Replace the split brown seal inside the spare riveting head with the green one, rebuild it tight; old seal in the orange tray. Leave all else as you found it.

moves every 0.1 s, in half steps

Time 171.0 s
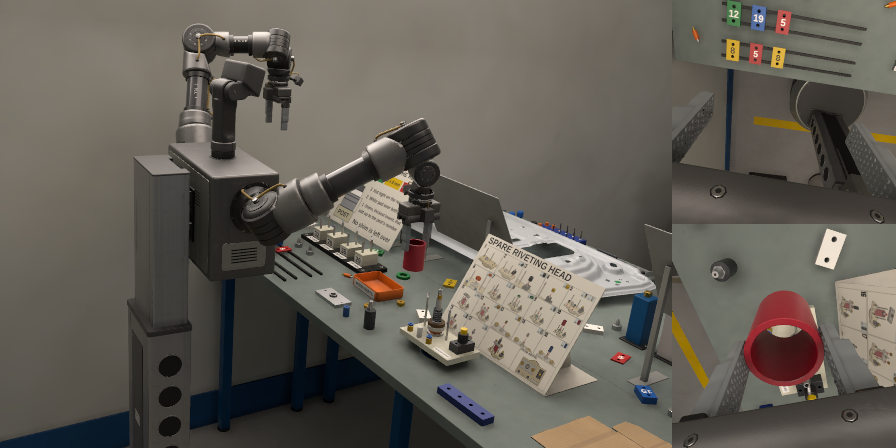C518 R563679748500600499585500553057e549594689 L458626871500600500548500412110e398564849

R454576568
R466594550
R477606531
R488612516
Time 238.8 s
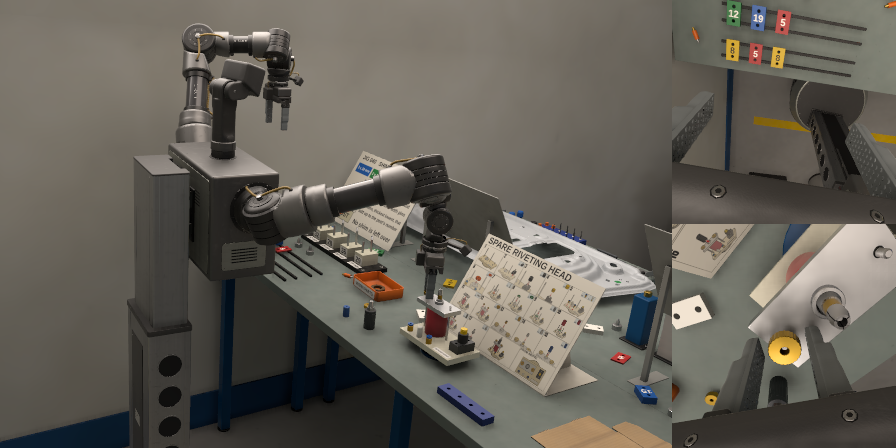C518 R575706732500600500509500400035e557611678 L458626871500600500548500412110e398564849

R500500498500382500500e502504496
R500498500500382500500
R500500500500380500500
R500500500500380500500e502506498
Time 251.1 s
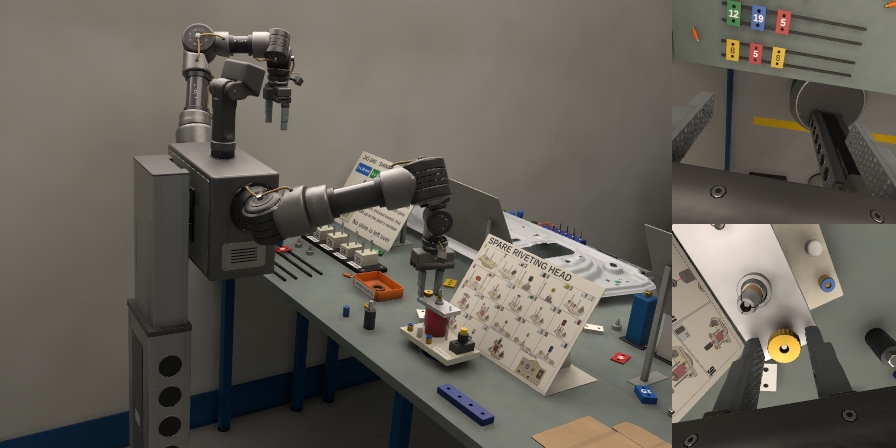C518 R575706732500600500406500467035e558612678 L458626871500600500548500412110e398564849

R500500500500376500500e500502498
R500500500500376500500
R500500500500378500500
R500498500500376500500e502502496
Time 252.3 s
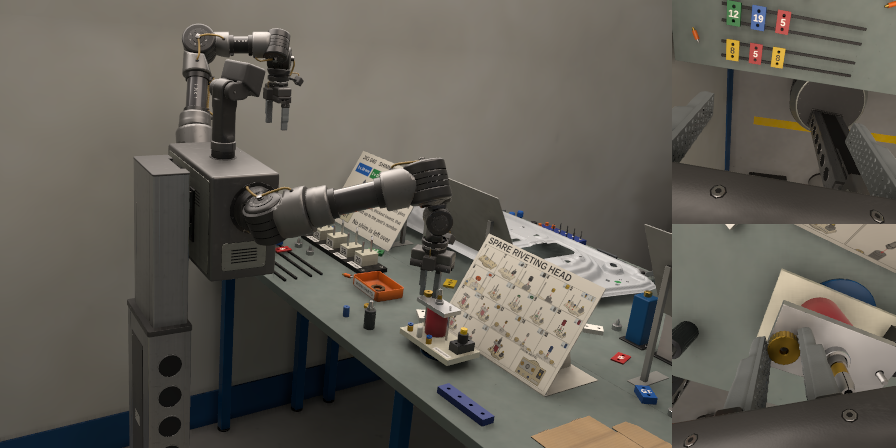C518 R575706732500600500592500461024e558612678 L458626871500600500548500412110e398564849

hold
hold
hold
hold
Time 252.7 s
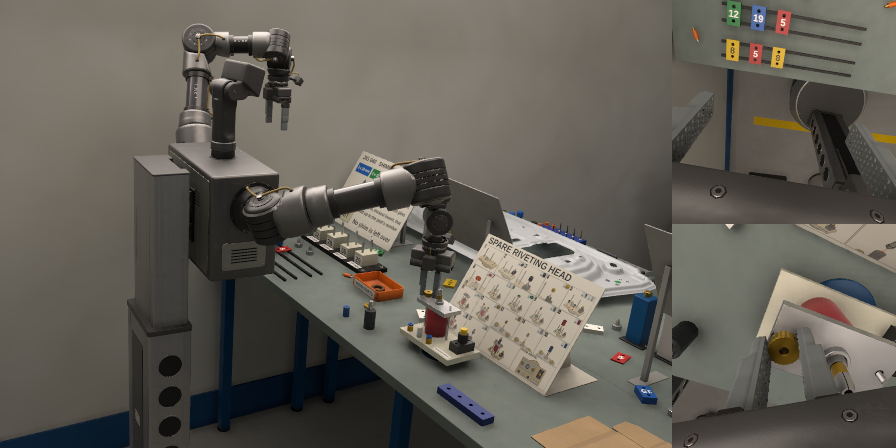C518 R575706732500600500592500461023e558612678 L458626871500600500548500412110e398564849

R500500500500546500500
R500500500500594500500
R500500500500618500500
R500500500500618500500
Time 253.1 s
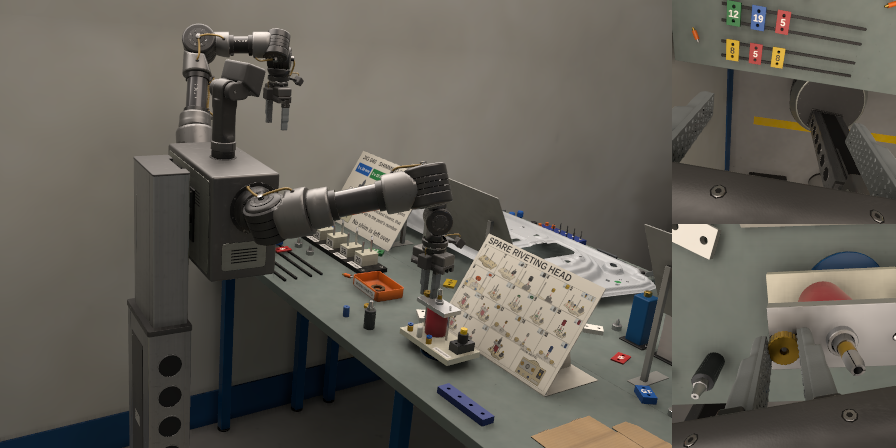C518 R575706732500600500568500427023e559615677 L458626871500600500548500412110e398564849

R500500500500618500500
R498500500500618500500e500500500
R498500500500618500500e498492502
R498500500500618500500
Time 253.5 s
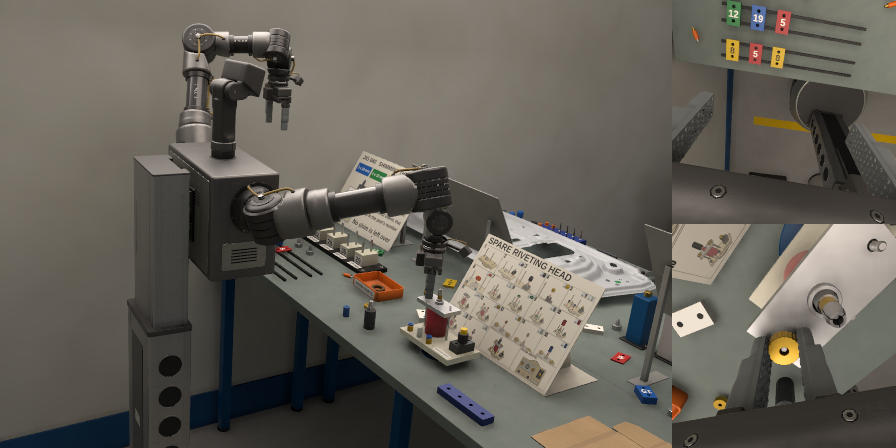C518 R575706732500600500481500402023e559616677 L458626871500600500548500412110e398564849

R498500502500618500500e500500500
R498500502500618500500e498494502
R498500502500618500500
R500500502500618500500e502506498
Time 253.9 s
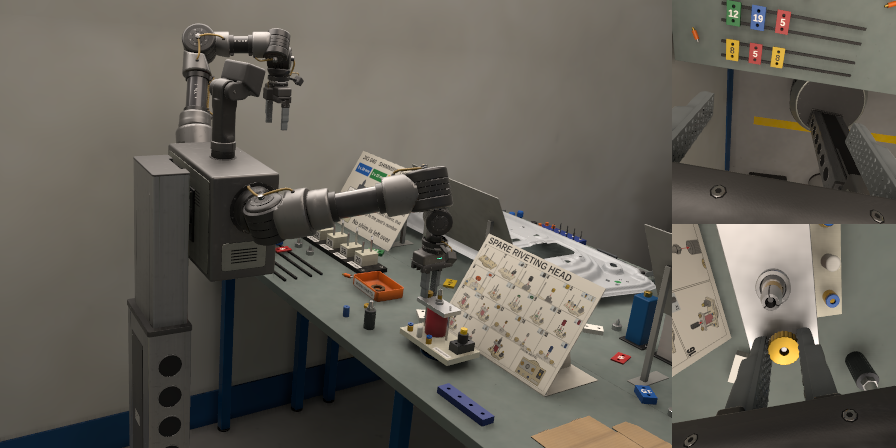C518 R575706732500600500414500449023e559617676 L458626871500600500548500412110e398564849

R500500502500620500500e500498500
R500500502500618500500e500498498
R500500502500620500500e500502500
R500500502500612500500e498494502
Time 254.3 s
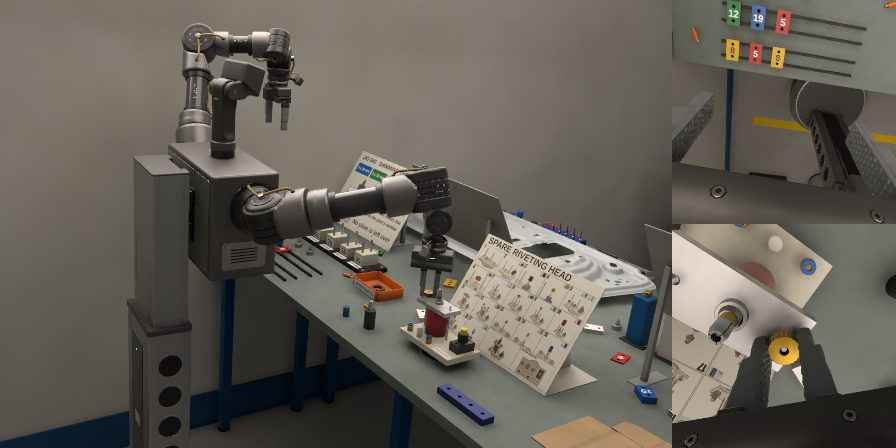C518 R575706732500600500405500530023e559617676 L458626871500600500548500412110e398564849

R500500502500572500500
R500500502500530500500
hold
hold
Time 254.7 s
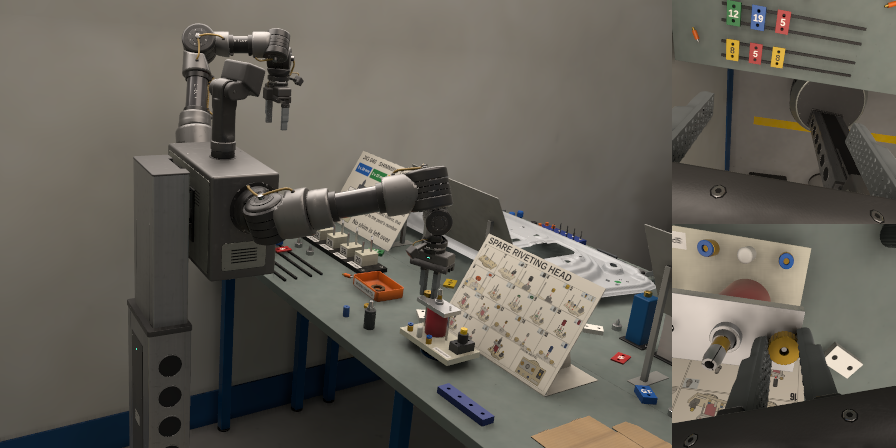C518 R575706732500600500419500559023e559616677 L458626871500600500548500412110e398564849

R500500502500500500512
hold
hold
hold
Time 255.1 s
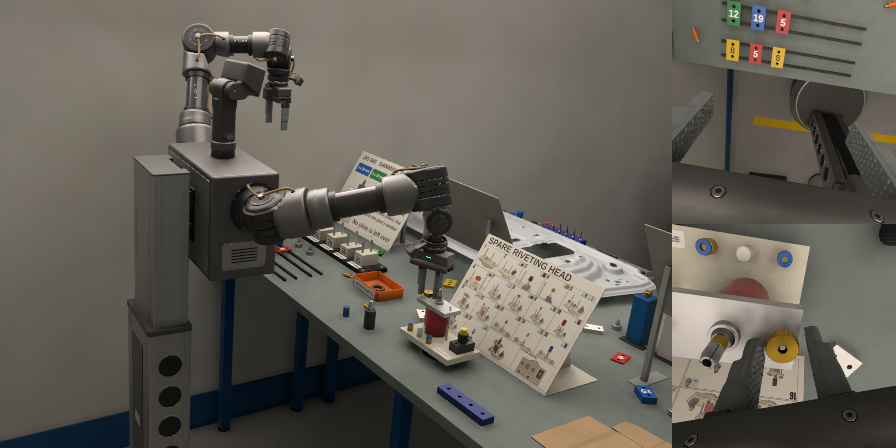C518 R575706732500600500419500559035e559616677 L458626871500600500548500412110e398564849

R500496498
R500478498
R500454500500496500500
R498432504502480500500e484452498
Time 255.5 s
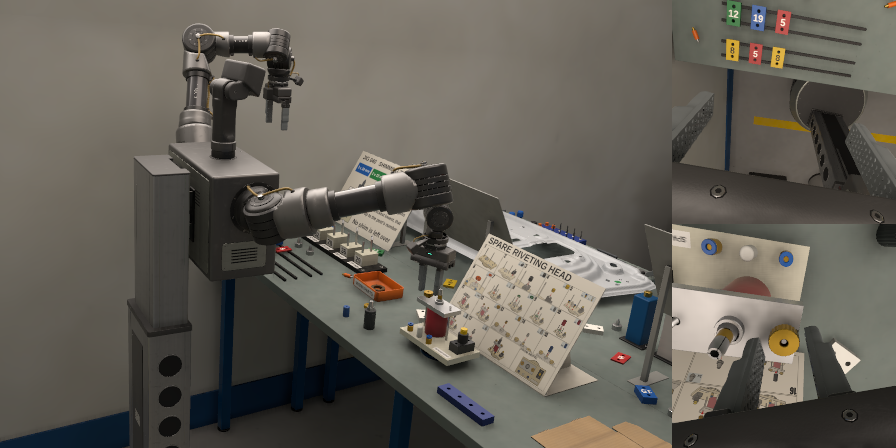C518 R575703732500600500419500559035e558614676 L458626871500600500548500412110e398564849

R491424511500460500500e475432507
R475440529500434500500e475434527
R458466549500416500507e481452543
R445486565500406500500e487468556
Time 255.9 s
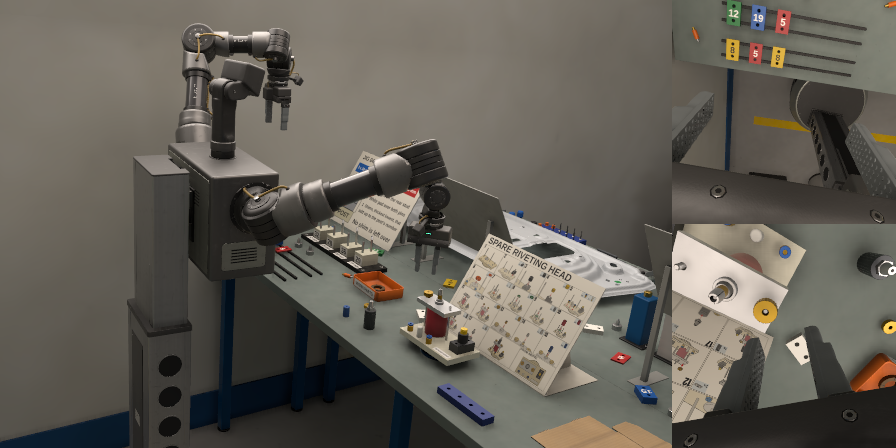C518 R570690737500600500402500520035e554602681 L457626871500600500548500412110e398564849

R440498572500404500500
R437500576500402500500
R437502576500402500500
R438506572500402500500e482484573
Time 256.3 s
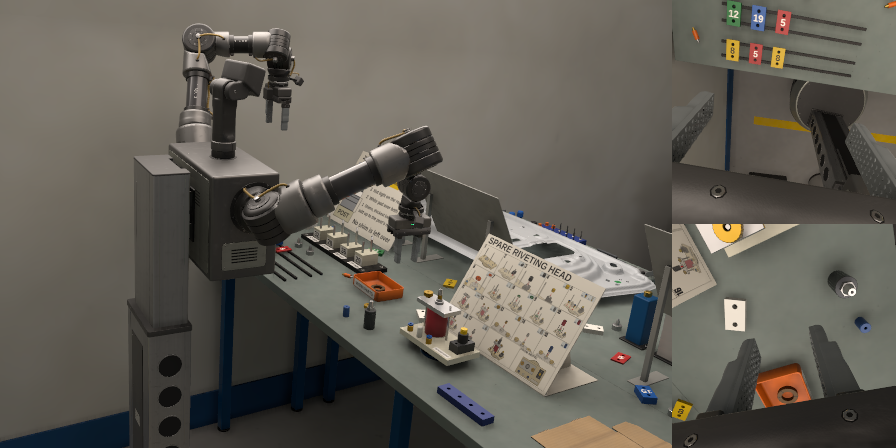C518 R558690752500600500411500453042e551598694 L458626871500600500548500412110e398564849

R444512567500402500500e480488571
R449518560500404500500e482494565
R454528554500404500500e485502560
R461536547500404500500e489508558
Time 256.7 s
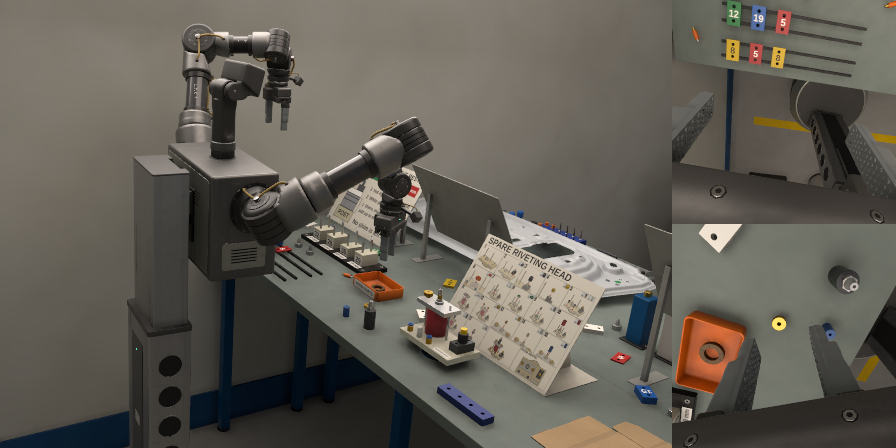C518 R547694765500600500462500407042e547597708 L458626871500600500548500412110e398564849

R467544540500404500500e490514554
R472552534502404500500e492520549
R475562527502404500500
R481568522500404500500
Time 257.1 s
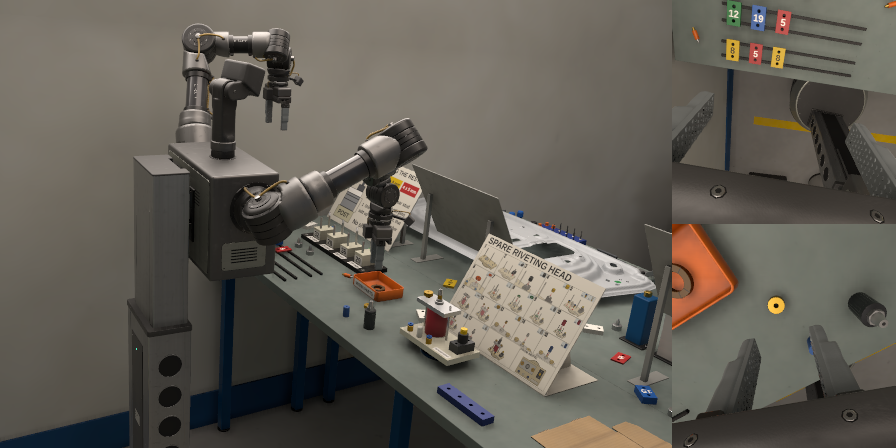C518 R540704772500600500529500404042e545601719 L458626871500600500548500412110e398564849

R488576516500404500500e506550537
R493584509500404500500e515564528
R496586502500410500500e522576517
R500570502502426500500e518562512
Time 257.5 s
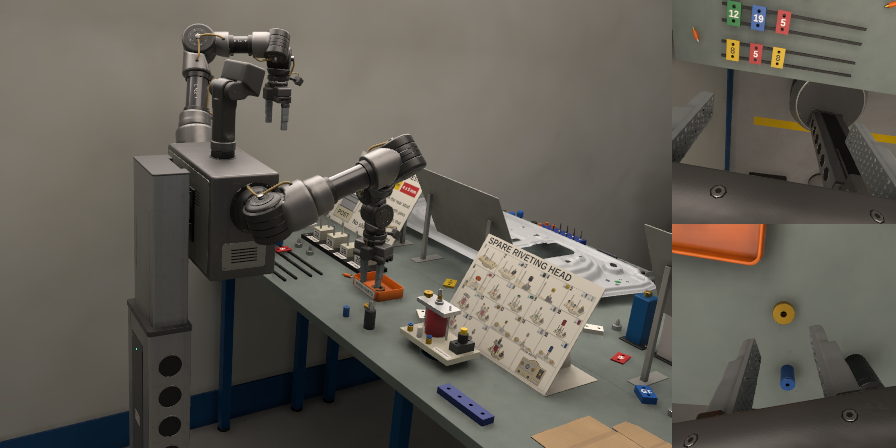C518 R539719774500600500578500437042e548613726 L458626871500600500548500412110e398564849

R500552500502448500500
R500526500500472500500
R498510498500490500500
hold
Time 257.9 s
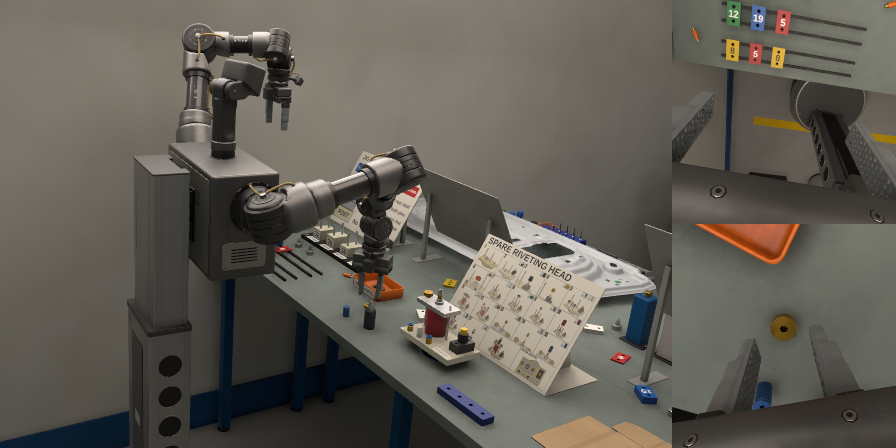C518 R539728775500600500594500465042e549619728 L458626871500600500548500412110e398564849

hold
hold
R500518500
R500538500e508540503
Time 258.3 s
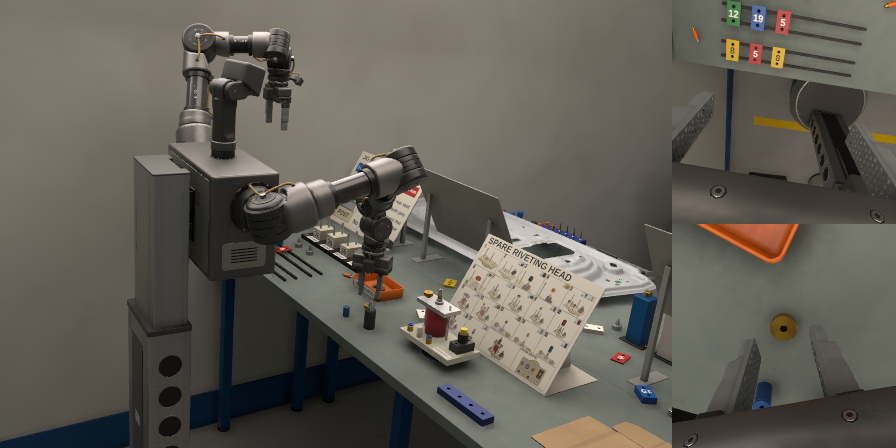C518 R539729774500600500594500465042e549619728 L458626871500600500548500412110e398564849

R500550500e512558503
R500544500e510550501
R500528498
hold
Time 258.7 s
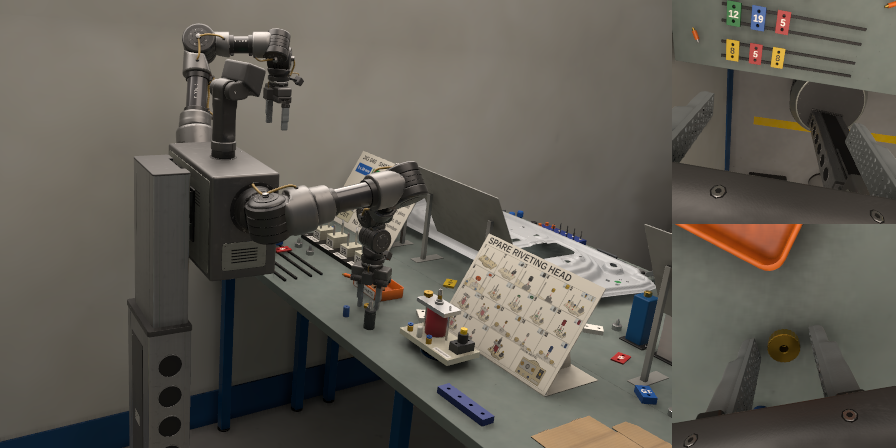C518 R538738774500600500594500465042e551629728 L458626871500600500548500412110e398564849

R500500500
R500500500500500500476
hold
hold
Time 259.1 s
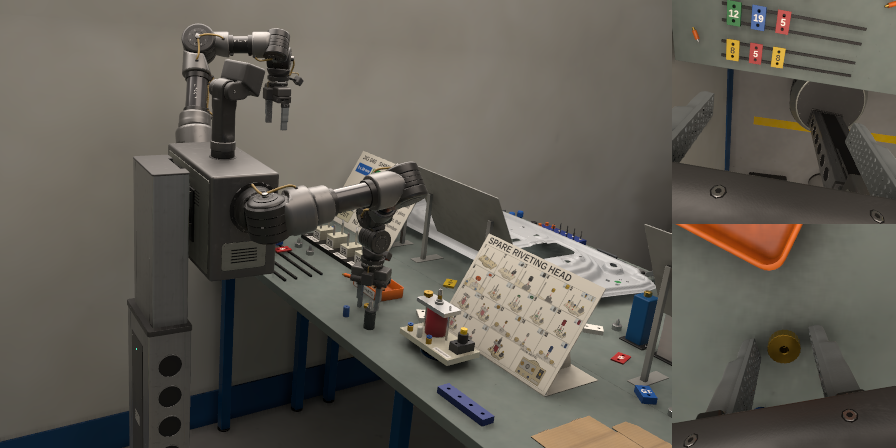C518 R538738774500600500594500465041e551629728 L458626871500600500548500412110e398564849

hold
hold
hold
hold
hold
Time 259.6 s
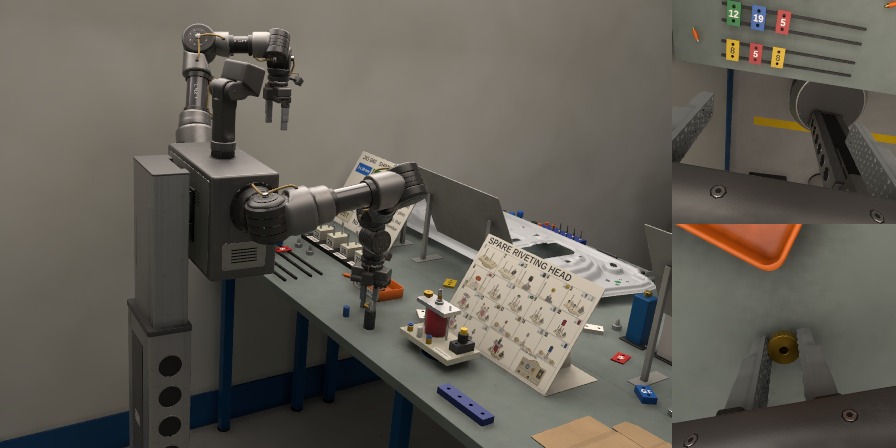C518 R538738774500600500594500465023e551629728 L458626871500600500548500412110e398564849

R500476500
R500450500
R500422500500494500500
R500406498500486500500
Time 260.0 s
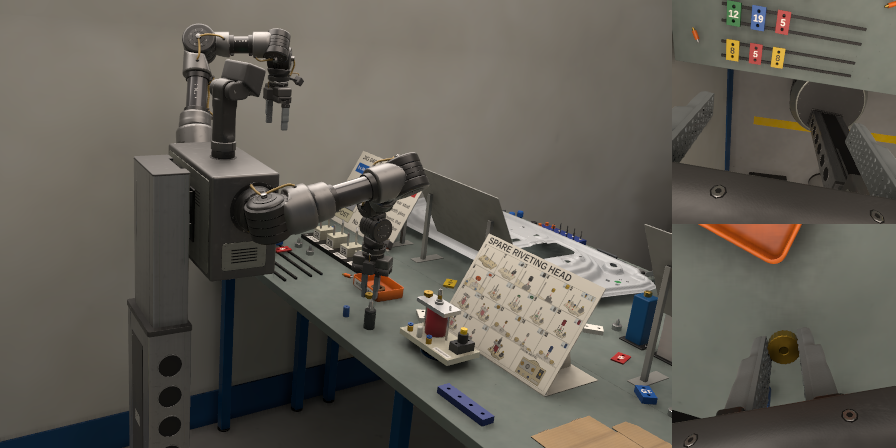C518 R539727774500600500595500467023e550622726 L458626871500600500548500412110e398564849

R502390496500474500500
R505384491498464500500e478404470
R516384480498456500500e477404458
R526392465498452500500e481414444
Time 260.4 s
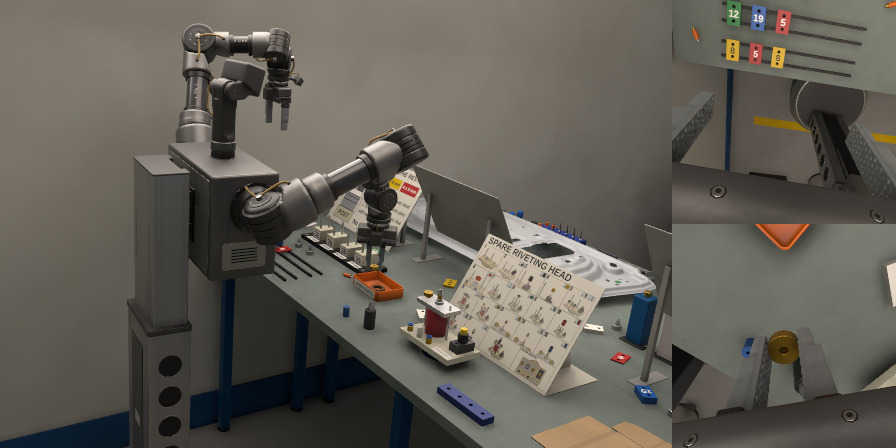C518 R541703772500600500600500494023e547604719 L458626871500600500548500412110e398564849

R542408445500450500500e489430427
R554428429500450500500e494444416
R564452416500452502500e503466411
R572470409498456500500e515492408
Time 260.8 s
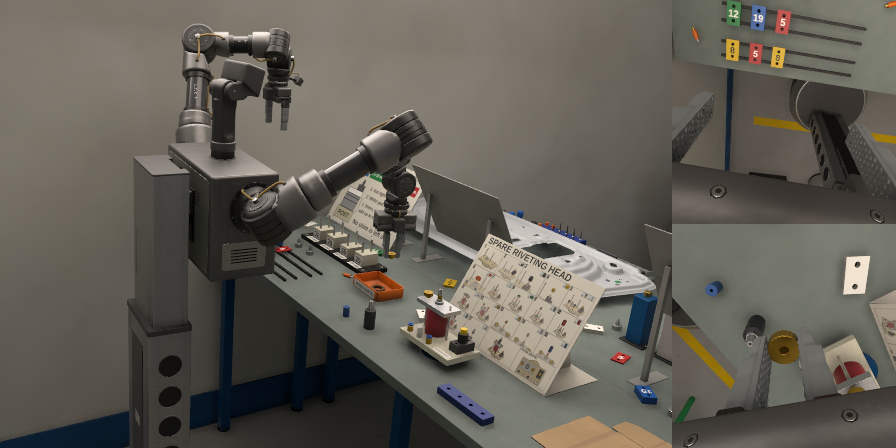C518 R550690759500600501597500524023e546592703 L458626871500600500548500412110e398564849

R575486404498458500500e527516404
R573496405500460500500e527528406
R573502405500462500500e522532411
R573502403498462498500e512526418
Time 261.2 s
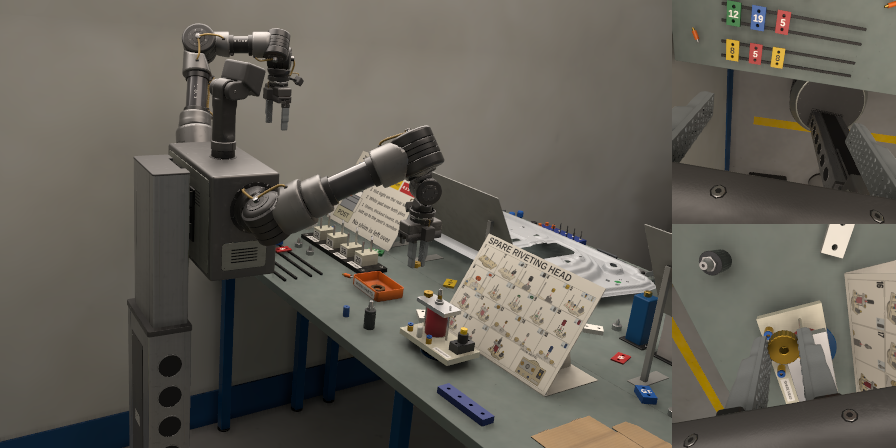C518 R567689738499600501584500553023e551596683 L458626871500600500548500412110e398564849

R573500403498462498500e504516429
R575498404500462498500e502518433
R573506405500460500500e503524437
R566516412498460500500e502524451
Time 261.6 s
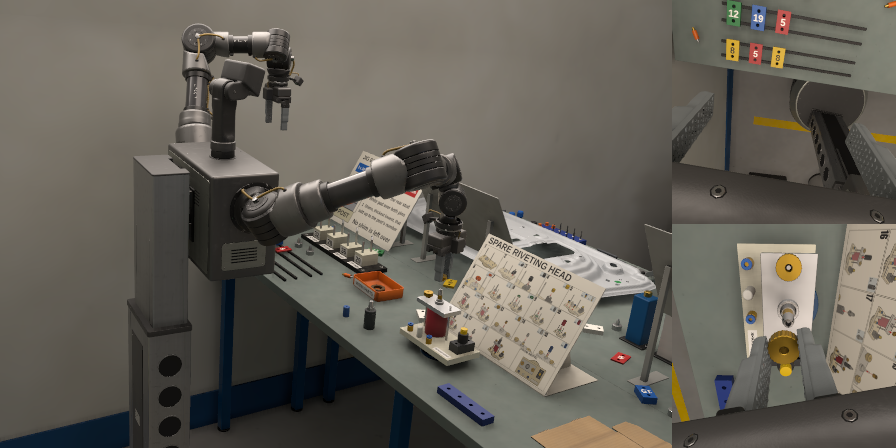C518 R583690718499600501567500575023e552601668 L458626871500600500548500412110e398564849

R545536440498468498500
R523554471500478498500
R507556493500488498500e515538494
R502548500500494500500e515542494
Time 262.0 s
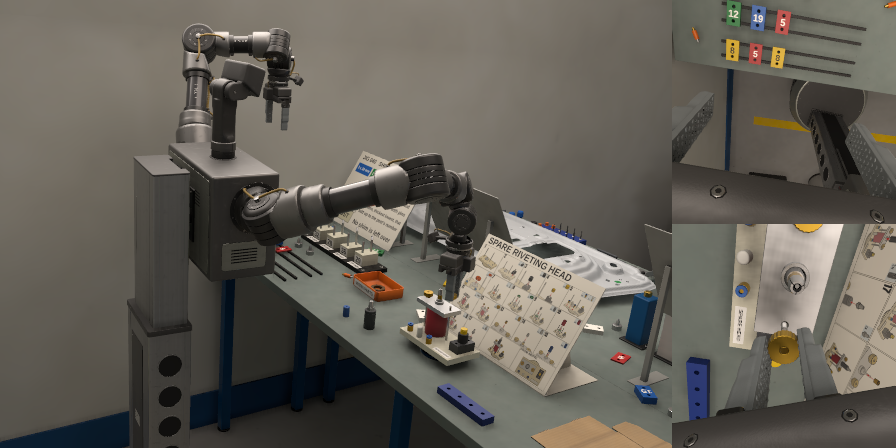C518 R587700712500600500556500583023e554607664 L458626871500600500548500412110e398564849

R500526502e510526497
Re504510498
hold
R498500500
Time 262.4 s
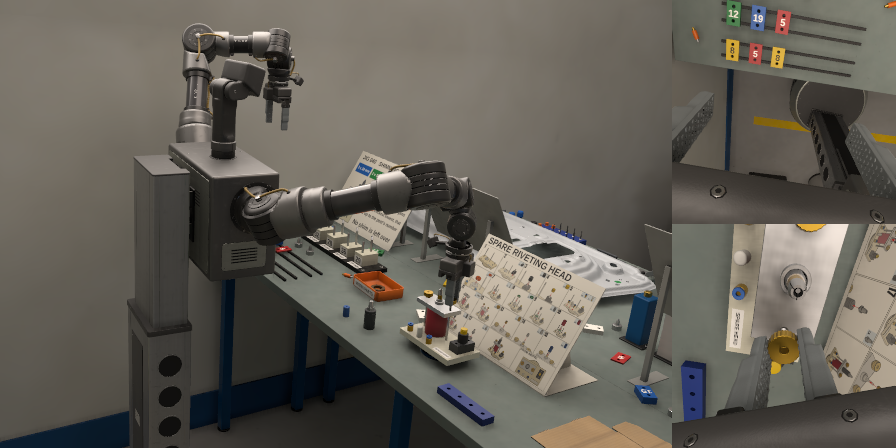C518 R588702712500600500555500583023e555611664 L458626871500600500548500412110e398564849

hold
hold
hold
hold
R498502500
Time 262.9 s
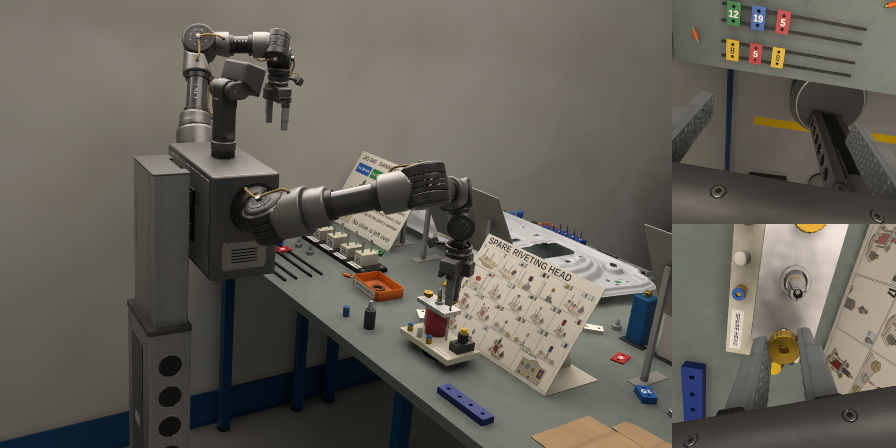C518 R587702712500600500555500583023e555611664 L458626871500600500548500412110e398564849

R498506500
R500508500
R500510500
R500508500
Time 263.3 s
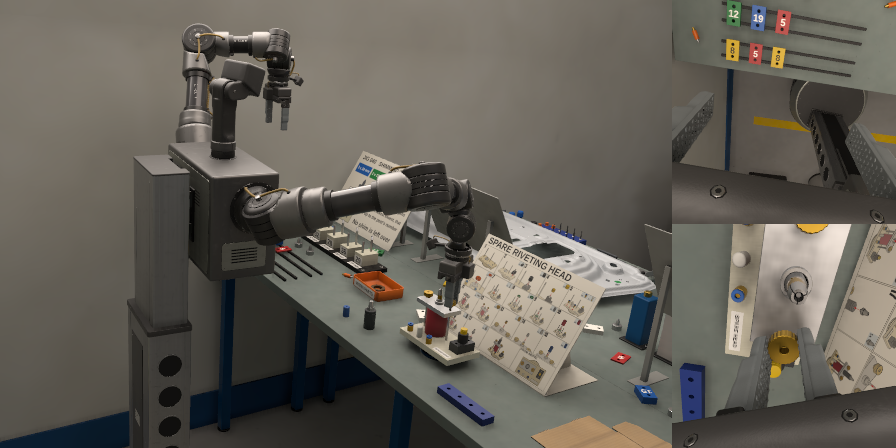C518 R587703712500600500555500583023e556612664 L458626871500600500548500412110e398564849

R500508500
R500508500
R500508500
hold
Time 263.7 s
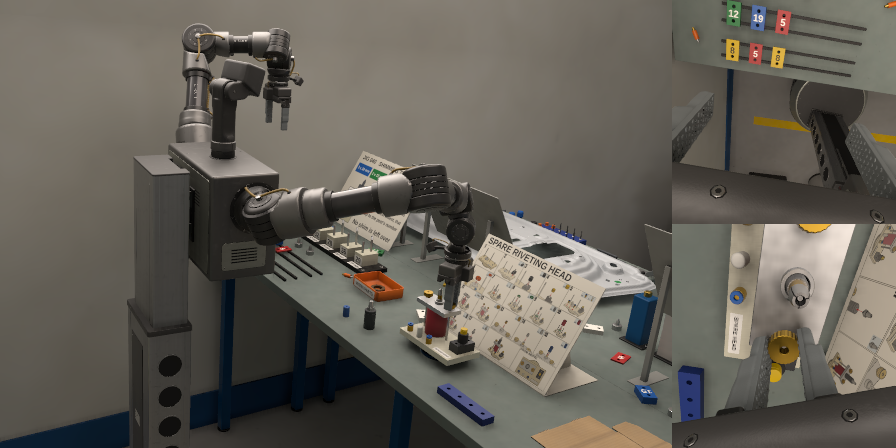C518 R587705712500600500555500583023e556613664 L458626871500600500548500412110e398564849

R500502500
hold
hold
R500502500500548500500
R500502500500596500500
